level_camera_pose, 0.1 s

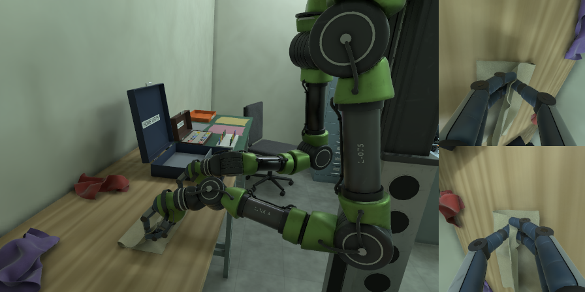R -114 486 906, -50 84 22, 82 54 -20, 0, tips 0 -2 144, 12 3 147, -12 4 147. L -176 486 665, -53 84 13, -84 -54 5, 0, tips 0 3 145, 12 -1 145, -12 -4 146. Base. Camera 1356, 1 31 95, 100 -5 0
R471621476450584522582554480000t500500500i500500500m500500500 L456622416447584513416446505000t500500500i500500500m500500500 B500500500

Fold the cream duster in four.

R472622476450584521582554480000t500528481i500475486m500475485 L456622416446583512417445506000t500471480i500522487m500524486
